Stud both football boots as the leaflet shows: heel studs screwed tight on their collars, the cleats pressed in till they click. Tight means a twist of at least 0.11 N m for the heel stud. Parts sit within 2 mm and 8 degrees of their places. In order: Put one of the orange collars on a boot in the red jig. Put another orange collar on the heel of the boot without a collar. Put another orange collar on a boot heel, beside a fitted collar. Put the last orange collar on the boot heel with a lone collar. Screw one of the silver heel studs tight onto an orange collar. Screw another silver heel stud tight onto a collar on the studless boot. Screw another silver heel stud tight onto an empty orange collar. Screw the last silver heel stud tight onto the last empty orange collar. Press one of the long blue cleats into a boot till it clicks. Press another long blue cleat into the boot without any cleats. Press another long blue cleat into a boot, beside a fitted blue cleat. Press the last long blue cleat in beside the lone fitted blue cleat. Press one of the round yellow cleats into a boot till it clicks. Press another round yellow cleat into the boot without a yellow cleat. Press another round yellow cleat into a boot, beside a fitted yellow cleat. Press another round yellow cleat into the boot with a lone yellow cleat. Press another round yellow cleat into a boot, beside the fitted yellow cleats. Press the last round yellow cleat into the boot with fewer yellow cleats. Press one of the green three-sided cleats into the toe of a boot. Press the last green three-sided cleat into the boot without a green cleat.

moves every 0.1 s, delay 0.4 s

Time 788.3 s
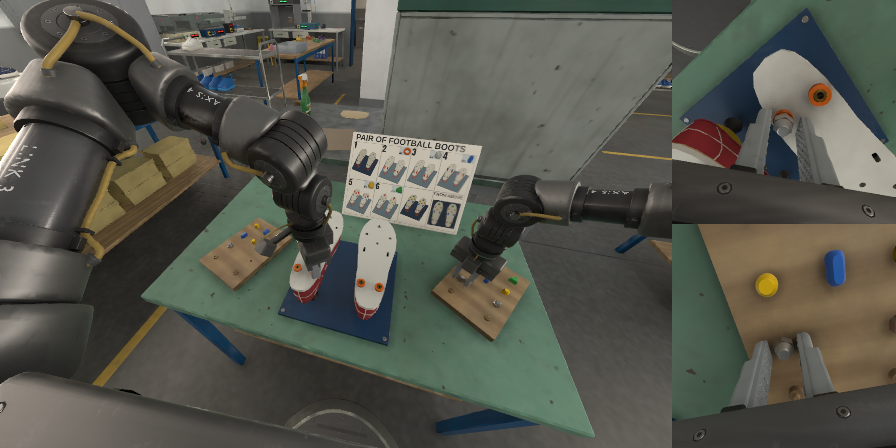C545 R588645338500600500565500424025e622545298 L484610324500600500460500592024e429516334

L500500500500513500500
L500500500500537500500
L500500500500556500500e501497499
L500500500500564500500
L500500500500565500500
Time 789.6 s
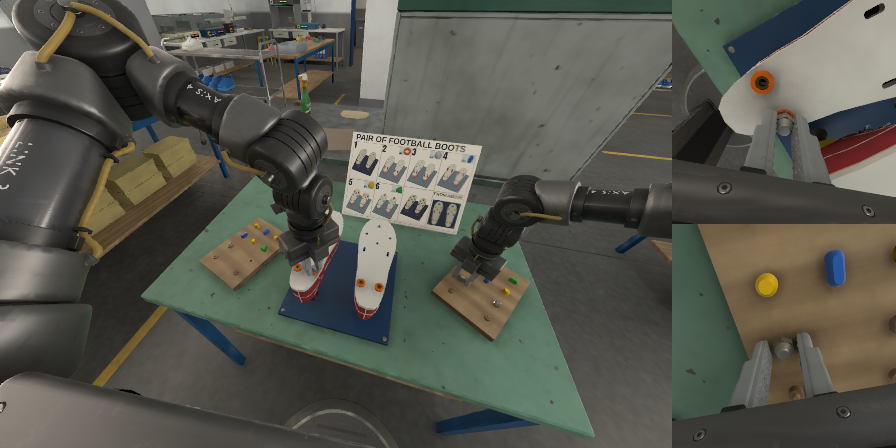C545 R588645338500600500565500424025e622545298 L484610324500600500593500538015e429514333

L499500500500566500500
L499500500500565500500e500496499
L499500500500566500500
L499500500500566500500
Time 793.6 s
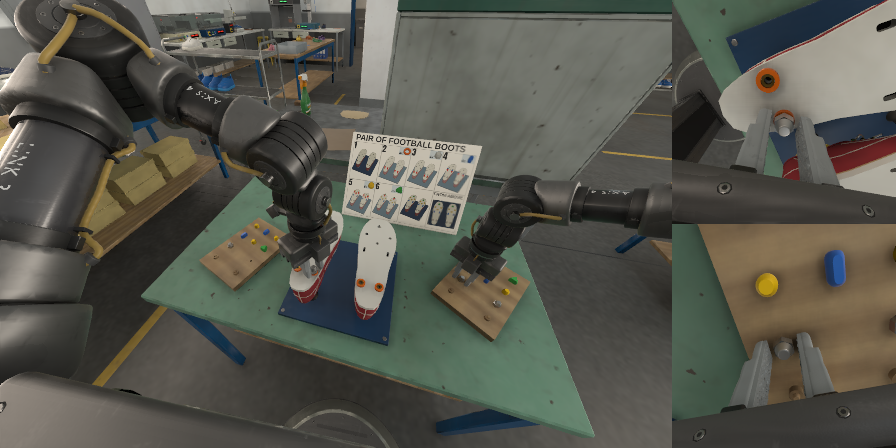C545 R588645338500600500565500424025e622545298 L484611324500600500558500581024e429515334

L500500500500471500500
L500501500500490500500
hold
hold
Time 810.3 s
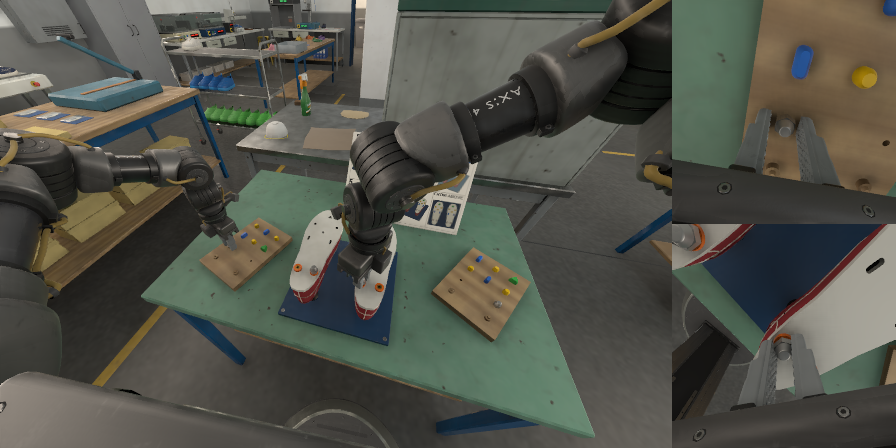C545 R511610317500600500580500561015e563507308 L410645370500600500581499442025e380547325

R500500499500566500500
R500500499500565500500
R500500499500566500500e503508504
R499500499500565500500
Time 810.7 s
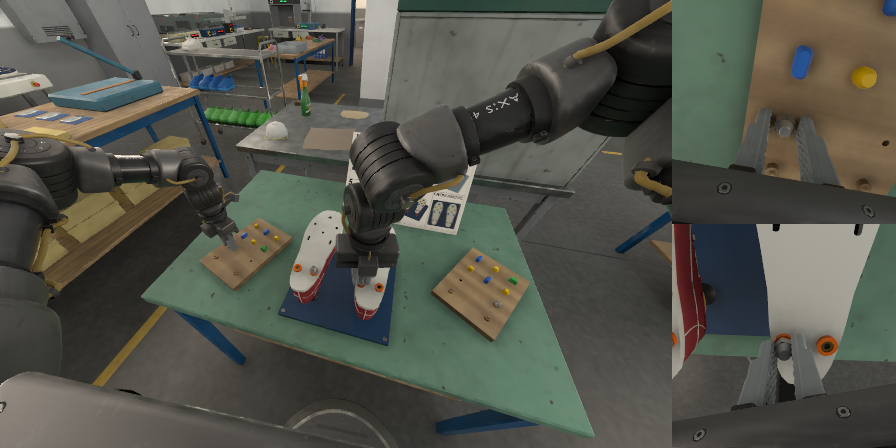C545 R511610317500600500598500478015e565510309 L410645370500600500581500442025e380547326

R499500499500565500500
R499500499500566500500e503509504
R499500499500566500500
R499500499500565500500
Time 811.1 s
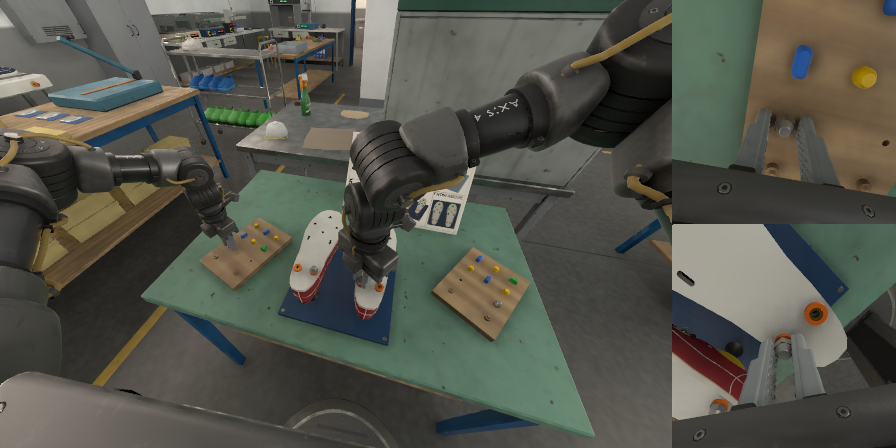C545 R511610317500600500546500411015e566513311 L410645370500600500581500442025e380547325

R499500500500562501500e503507503
R499500500500541501500
R499500500500519500500
hold
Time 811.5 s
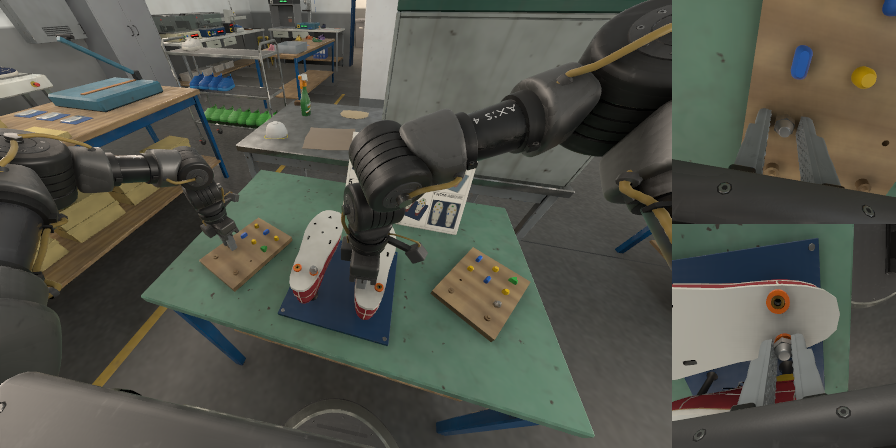C545 R511610317500600500461500408015e567517313 L410645370500600500581500442025e380547326

hold
hold
R499500500500500501510
R499500500500500501509
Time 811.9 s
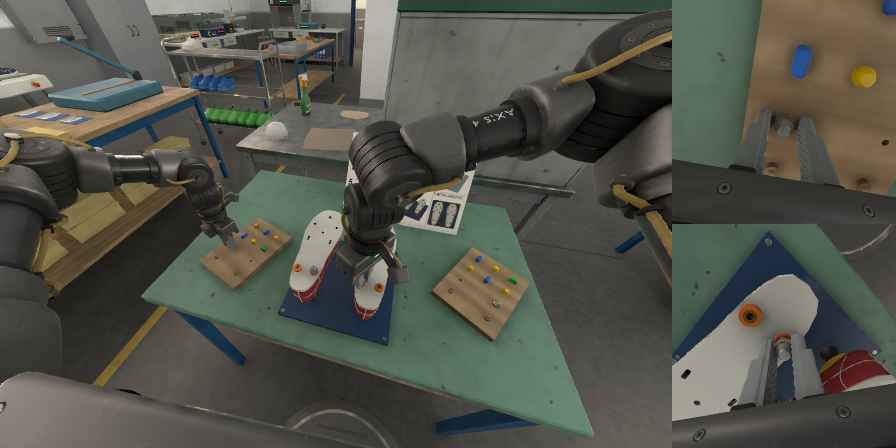C545 R511610317500600500423500436015e567518313 L410645370500600500581500442025e380547326

R500500500
hold
R501500500500486500500
R500500500500463500500
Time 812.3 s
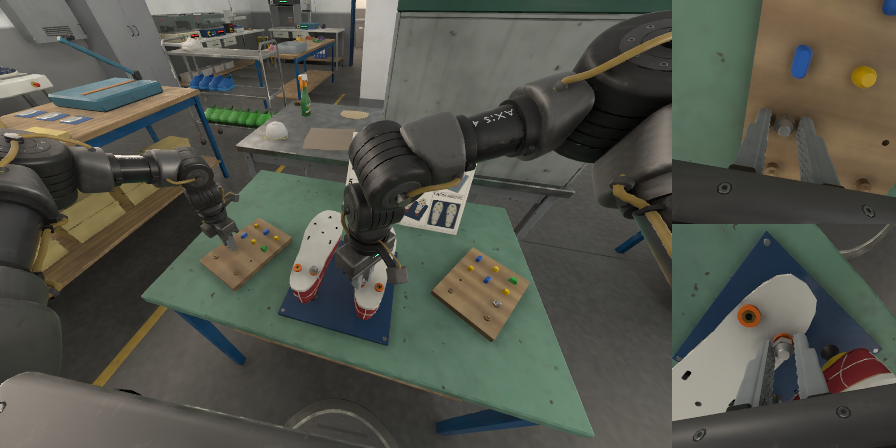C545 R511610317500600500423500436025e568518313 L410645370500600500581500442025e380547326

R500500500500444500500
R500499500501436500500e496489495
R500499500501435500500
R501499499501435500500
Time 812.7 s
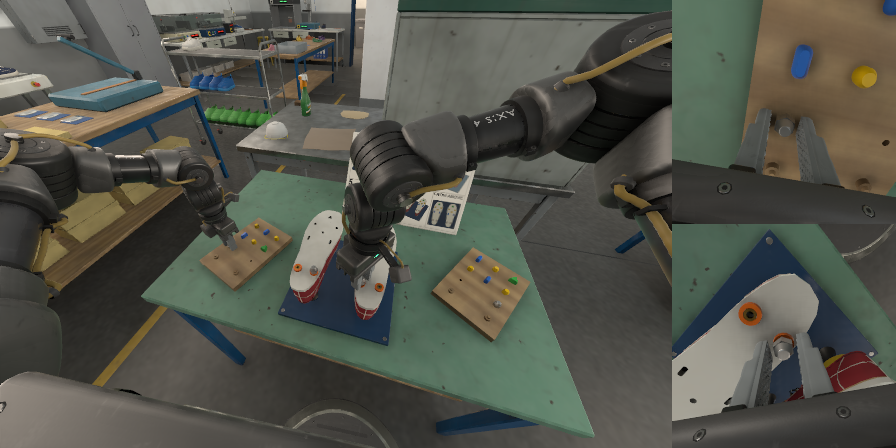C545 R511610317500600500437500423024e568518313 L410645370500600500581500442025e380547326

R500500499500434500500
R500500500500434500500e495491496
R500500500500434499500
R500500500500434500500
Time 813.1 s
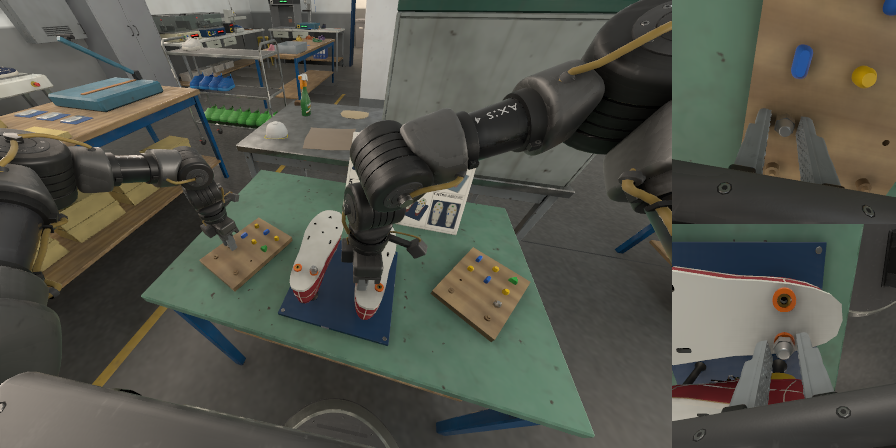C545 R511610317500600500517500401024e567514311 L410645370500600500581500442025e380547326

R500500499500435500500e496491495
R500500500500434500500
R501500500501435500500
R500499500500434500500
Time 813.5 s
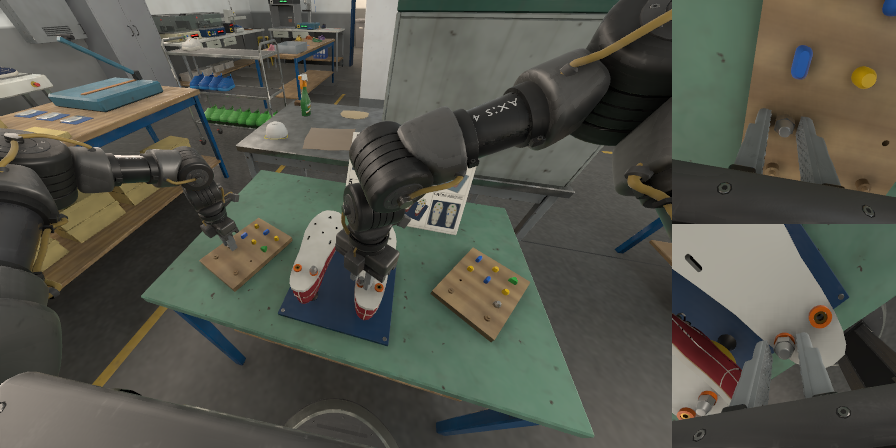C545 R511610317500600500587500450024e565511310 L410645370500600500581500442025e380547326

R500500500500435500500e496491495
R500500500500435500500
R500500500500434500500
R501500499500434500500e495490494
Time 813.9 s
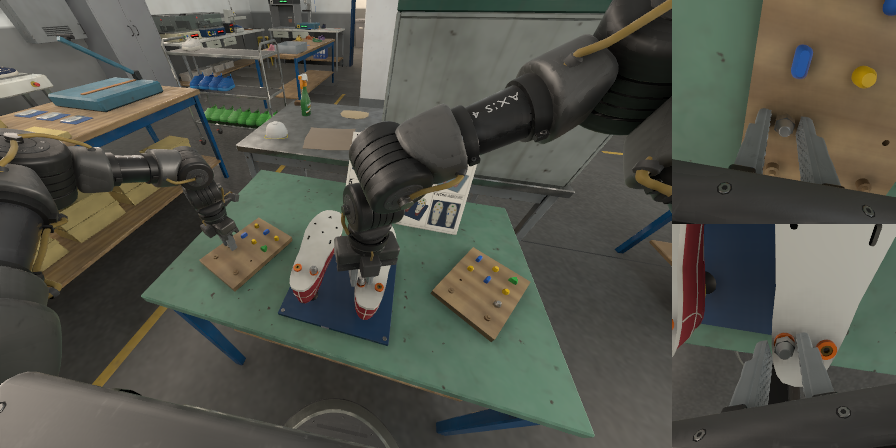C545 R511610316500600500594500535024e563508308 L410645370500600500581500442025e380547326

R500499500500434500500
R501499500500434500500
R500499500500435500500
R501500500500434500500e494492494
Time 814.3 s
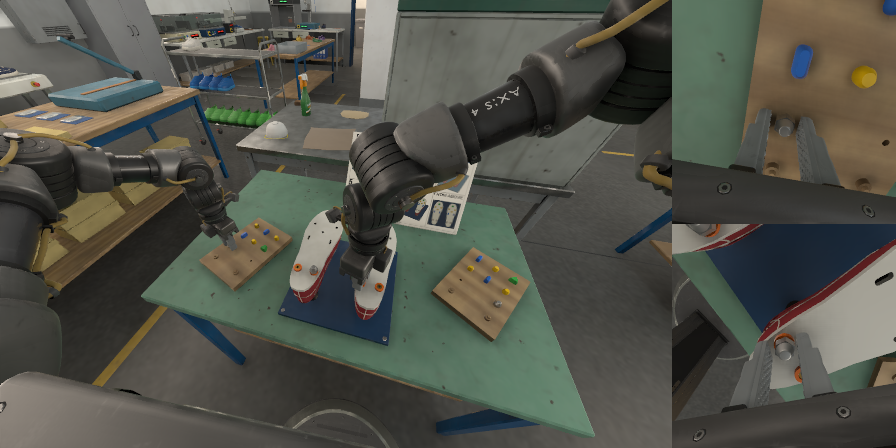C545 R511610317500600500534500594024e561504306 L410645370500600500581500442025e380547326

R500500500500434500500
R500500500500434500500
R499500499500447500476e494493495
R500500500500471500500
